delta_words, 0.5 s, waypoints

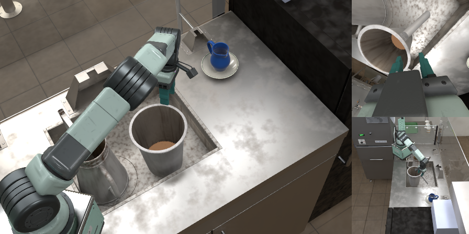R -121 1228 909, -8 98 -18, 30 20 93, 45. Camera 1385, -6 83 56, 100 8 0

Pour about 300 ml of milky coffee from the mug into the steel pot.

R left 5 down 3 near 7 tipnear 2 ccw 3 tipright 1
